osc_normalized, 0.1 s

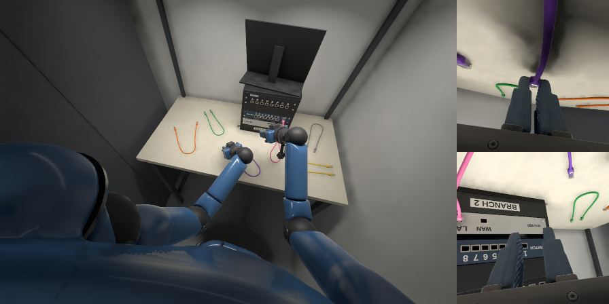R 665 23 160, 57 49 -66, -65 76 0, 26. L 609 207 30, 52 56 -64, -73 68 0, 11. Base. Camera 99 23 742, 56 19 -81, 32 -95 0

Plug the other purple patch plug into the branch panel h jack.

[-0.027, 0.084, -0.070, -0.010, 0.022, -0.019, 0.45, -0.027, 0.042, 0.008, 0.010, -0.003, -0.041, 0.89, 0.000, 0.000, 0.000]
